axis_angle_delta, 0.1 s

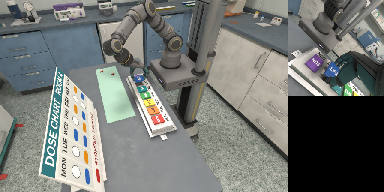R 350 215 75, -1 0 -100, -100 2 1, 41, tips 13 12 104, 17 65 105, 3 66 105. Base. Camera 523 845 536, -22 -71 -67, -95 32 -2

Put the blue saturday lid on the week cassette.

position: -0.1 0.0 -1.3; rotation: 0.04 0.13 0.99 0.4; gripper: 2.6; thumb: 0.1 2.2 -0.4; index: 0.0 -1.4 -0.3; middle: 0.0 -0.7 -0.2
base: 0.0 0.0 0.0
